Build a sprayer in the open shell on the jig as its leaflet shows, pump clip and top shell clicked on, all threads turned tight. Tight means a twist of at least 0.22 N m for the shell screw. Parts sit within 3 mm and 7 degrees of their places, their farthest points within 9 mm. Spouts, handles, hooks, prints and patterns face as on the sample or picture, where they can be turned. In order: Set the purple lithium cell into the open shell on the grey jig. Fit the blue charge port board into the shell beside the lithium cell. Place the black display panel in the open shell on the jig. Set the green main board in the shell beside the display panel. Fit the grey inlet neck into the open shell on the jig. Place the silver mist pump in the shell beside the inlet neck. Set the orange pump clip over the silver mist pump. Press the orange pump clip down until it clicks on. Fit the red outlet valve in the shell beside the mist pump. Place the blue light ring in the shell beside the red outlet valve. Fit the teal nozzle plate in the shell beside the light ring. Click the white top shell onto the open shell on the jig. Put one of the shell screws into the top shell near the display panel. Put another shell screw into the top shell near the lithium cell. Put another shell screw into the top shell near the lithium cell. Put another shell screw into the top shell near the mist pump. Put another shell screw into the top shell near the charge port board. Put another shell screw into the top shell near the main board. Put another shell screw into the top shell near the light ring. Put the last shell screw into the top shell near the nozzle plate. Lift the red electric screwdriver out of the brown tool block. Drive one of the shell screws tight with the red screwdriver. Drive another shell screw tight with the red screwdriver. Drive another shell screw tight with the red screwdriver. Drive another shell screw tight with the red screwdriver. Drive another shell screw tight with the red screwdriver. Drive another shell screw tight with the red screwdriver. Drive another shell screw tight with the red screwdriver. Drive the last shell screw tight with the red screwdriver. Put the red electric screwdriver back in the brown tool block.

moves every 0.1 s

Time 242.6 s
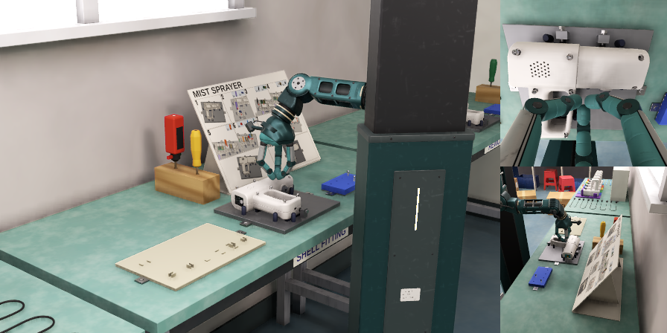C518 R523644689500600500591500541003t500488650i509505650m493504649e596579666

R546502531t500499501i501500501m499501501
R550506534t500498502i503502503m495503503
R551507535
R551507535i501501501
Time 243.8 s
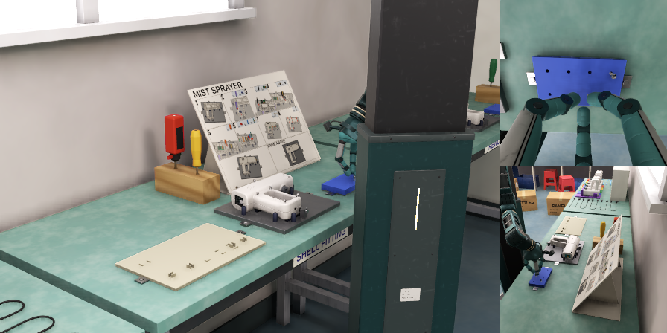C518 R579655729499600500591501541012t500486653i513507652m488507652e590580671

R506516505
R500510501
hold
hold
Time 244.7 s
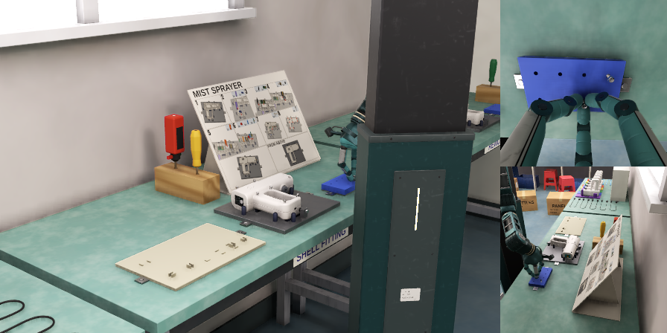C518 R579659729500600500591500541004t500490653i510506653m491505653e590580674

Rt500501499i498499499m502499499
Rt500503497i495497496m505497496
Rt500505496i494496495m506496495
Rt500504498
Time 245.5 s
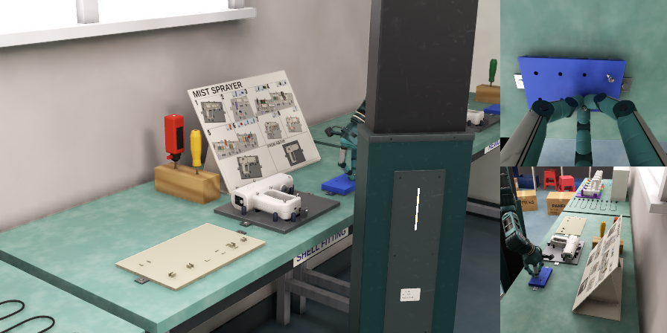C518 R579658729500600500591500541000t500493652i507504651m493504651e590580674

R500487500
R500481499
R500482499
R500490499
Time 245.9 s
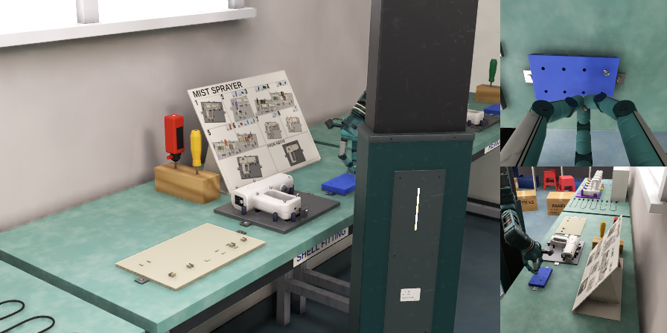C518 R579652729500600501591500541000t500493652i507504651m493504651e590580672

hold
hold
hold
hold
R494491499
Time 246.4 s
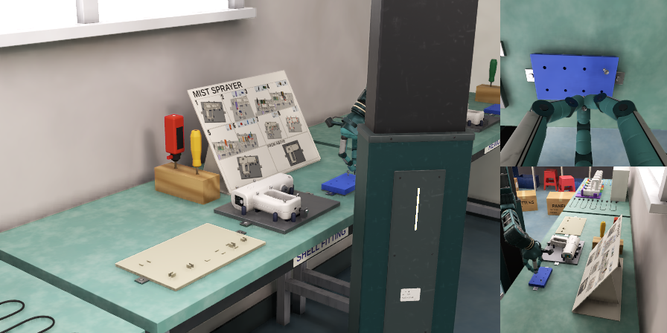C518 R579651729500600500591500541000t500493652i507504651m493504651e590580672

R485484497
R467484492
R451489487
R441492484
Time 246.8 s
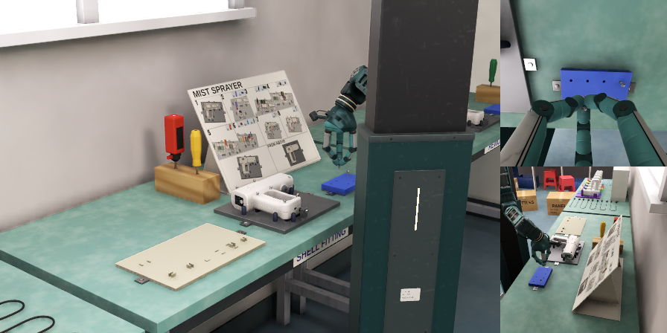C518 R564645725501600500591499541000t500493652i507504651m493504651e590580668

R438492484
R437493484500501501500
R437493485
R437494485
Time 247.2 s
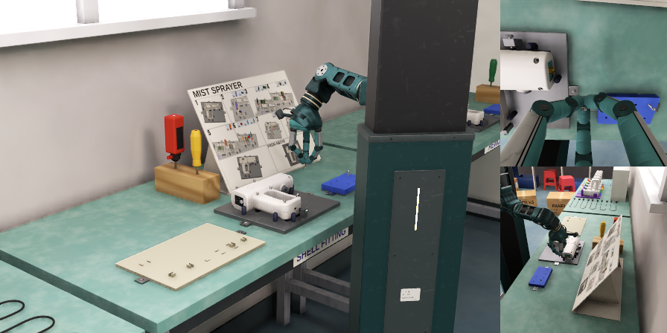C518 R539642718501600500591499540000t500493652i507504651m493504651e590580668

R440495485
R452502488
R466509492
R482512496
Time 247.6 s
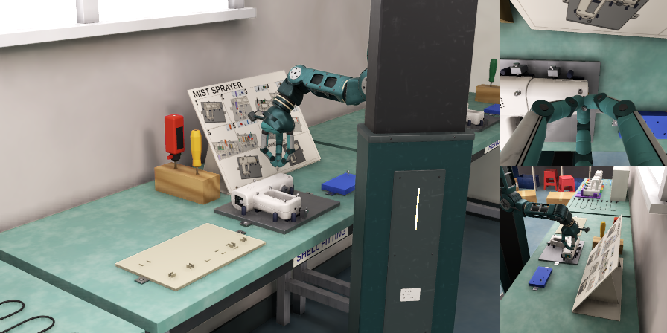C518 R521644713501600500592499540000t500493652i507504651m493504651e585579674

R494511499
R500508500t500504498i496496498m504496498
R500505500
R500504500
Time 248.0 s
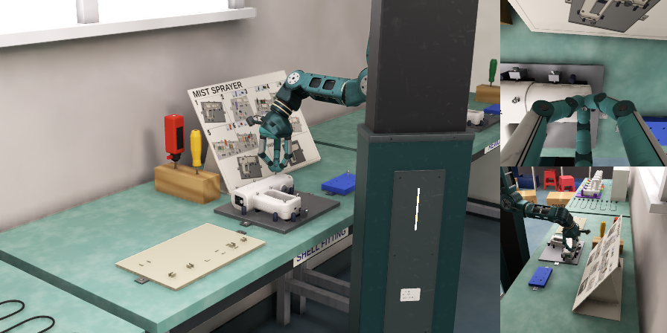C518 R521647713500600500592500540000t500493651i508504652m493504652e584579675

R500504500i496496497m504496497
Ri496496497m504496497
hold
hold
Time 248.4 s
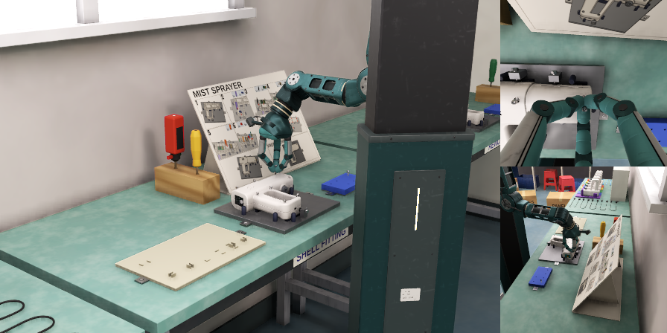C518 R521647713500600500592500540000t500493651i507504651m493504651e584579675

R500499500
R500497500
R500497500
R500499500
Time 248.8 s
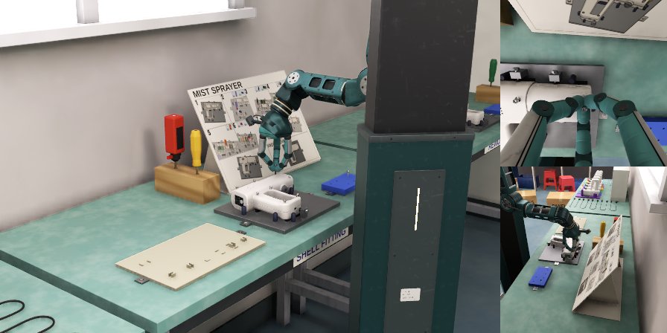C518 R521646713500600500592500540000t500493651i507504651m493504651e584579675

R500502500
R499505501
hold
R500502500
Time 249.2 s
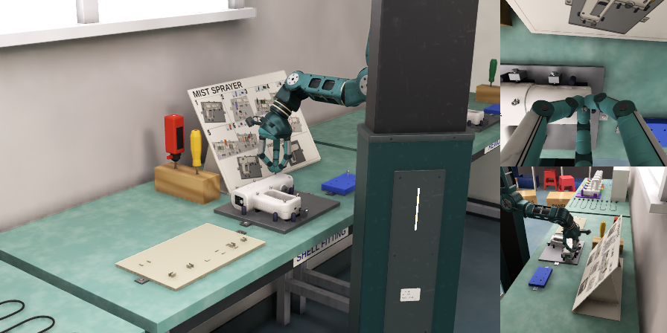C518 R520647713500600500592500540000t500493651i507504651m493504651e584579675

hold
hold
R501499500
R501497500
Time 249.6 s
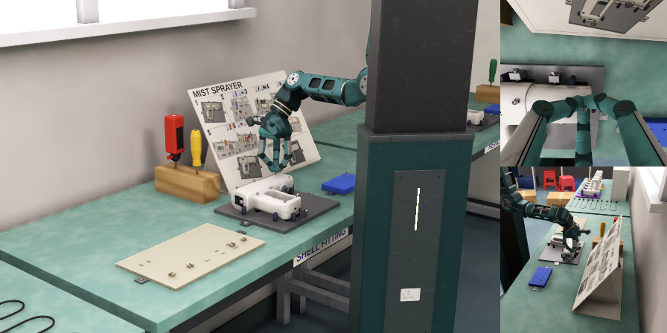C518 R521647713500600500592500540000t500493651i508504651m493504651e584579675

R501497499i496496498m504496498
R501499499i496496497m504496497
R501502499i495496497m505496497
R501505499
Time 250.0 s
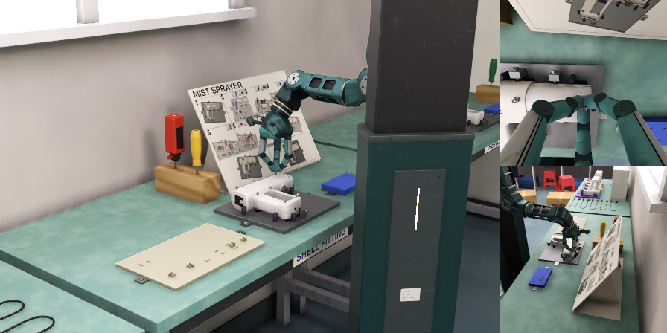C518 R521647713500600500592500540000t500493651i508504651m493504651e584579674

Ri496496497m504496497
R500502500i496496497m504496497
Ri496496497m504496497
Ri495496498m504496498
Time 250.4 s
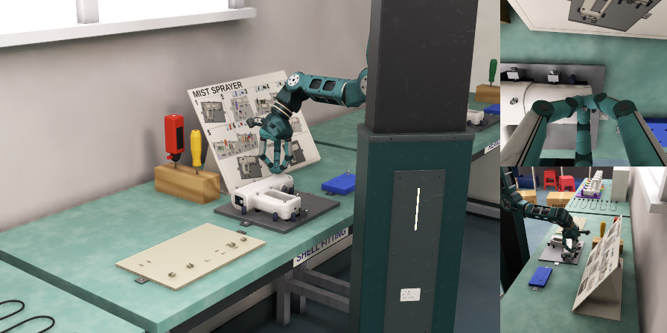C518 R521648713500600500592500540000t500493651i508504651m493504651e584579674

Rt500502499i497497498m503497498
Rt500501499i499499499m501499499
Rt500499500i501500500m500500499
Rt500499500i501501500m499501500
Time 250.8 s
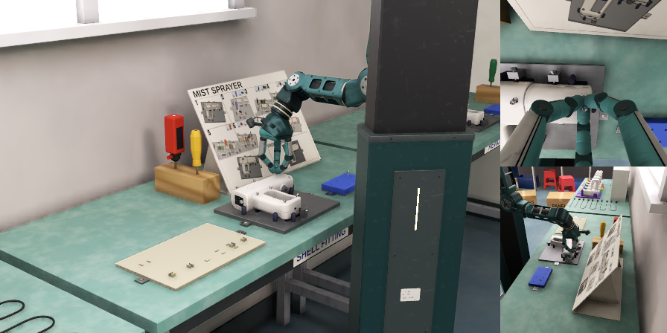C518 R521648713500600500592500540002t500492651i509505652m492505651e584579674

Rt500498500i502501500m498501500
Rt500497500i502501500m498501500
Rt500496500i502501500m498501500
Rt500496500i502501500m498501500
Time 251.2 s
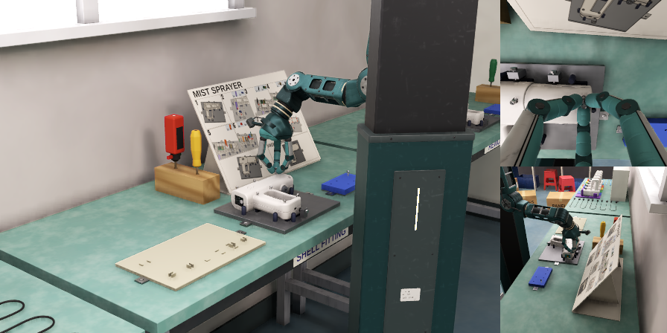C518 R521648713500600500592500540007t500488651i511506652m490506651e584579674

R500499500t500497501m498501501
R500496500t500498501i502501501m498501501
R502492501
R512489505t500499500
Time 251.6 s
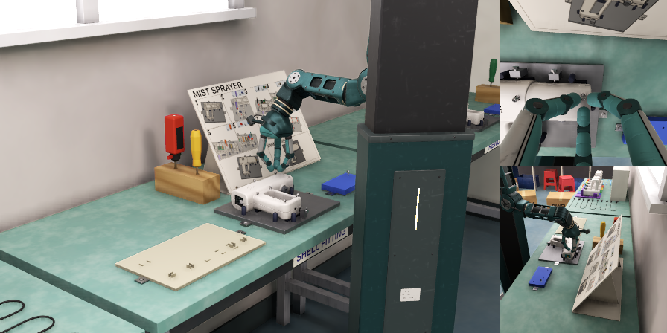C518 R522646713500600500592500540012t500486652i512507652m488507652e584579674

R524490512
R538497519
R549504524
R554508526
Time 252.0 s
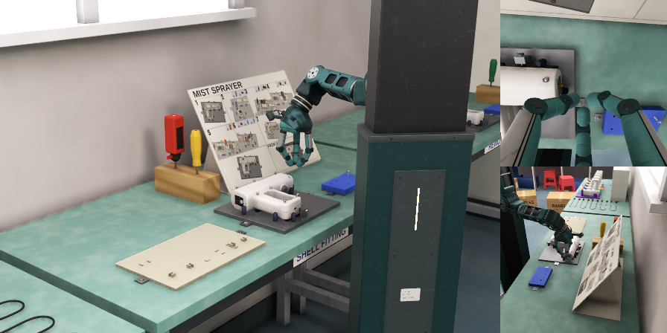C518 R538645722499600500592501540012t500485652i512507653m488507652e588580672

R554508527500499499500
R555509527
R555509528500499499500
R555510528
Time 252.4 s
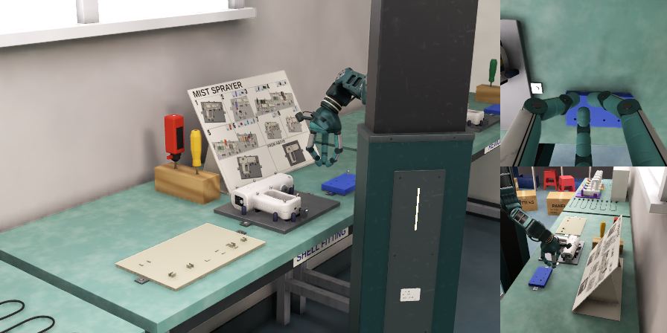C518 R560648733499600500591501541012t500485652i512507653m488507652e588580675

R553511527
R544516522
R533521516
R517520509
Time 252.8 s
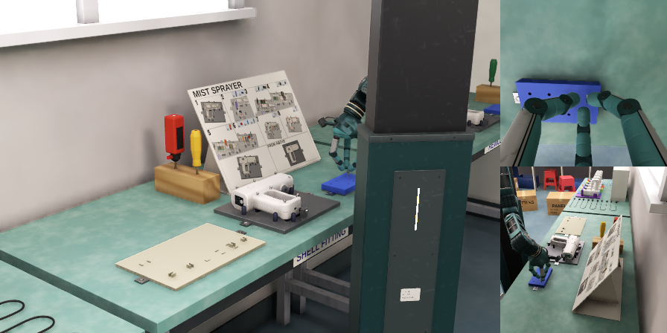C518 R576655741499600500591501541012t500485652i513507653m488507652e590578685

R506516503
R500509500500499499500
hold
hold
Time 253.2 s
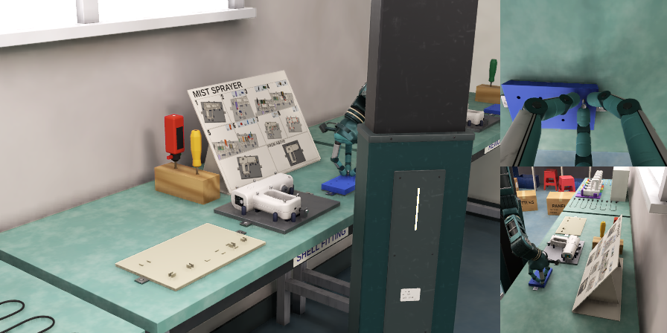C518 R576659742500600500591500542012t500485652i513507653m488507652e590578687

hold
Rt500504500i495497500m504498500
hold
Rt500504500i495497500m504498500
Rt500504500i495497499m504497500
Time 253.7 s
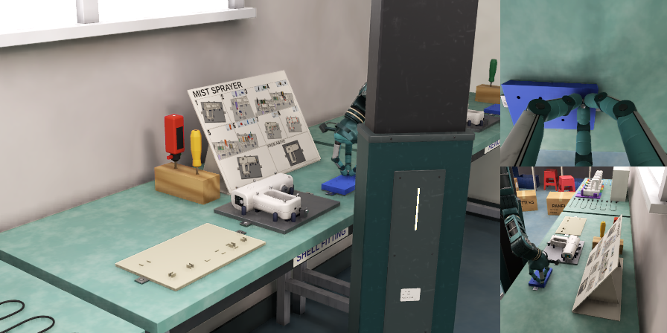C518 R576659742500600500591500542005t500489652i509505653m491505653e590578687

Rt500501500i497499499m502499499
Rt500504498i494497496m506497496
Rt500504497i494496495m506496495
Rt500505497i493496496m507496496
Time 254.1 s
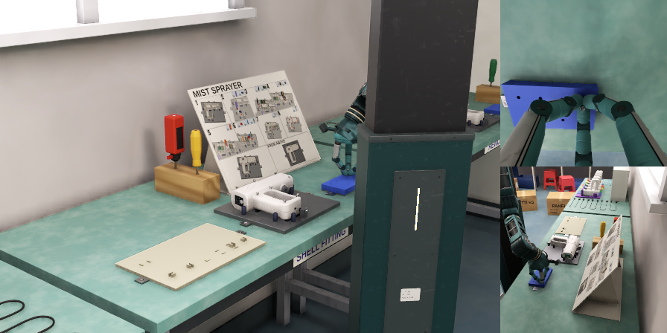C518 R576659742500600500591500542000t500491652i506504652m493504651e590578687

Rm506497497
hold
R500498500
R500493500
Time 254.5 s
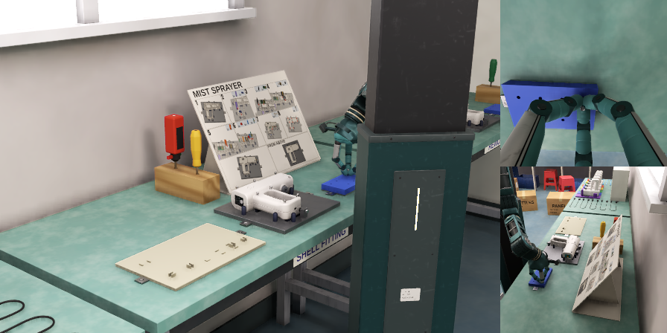C518 R576658742500600500591500542000t500491651i506503652m493504652e590578687

R500487500
R500481500
R500482500
R500490499
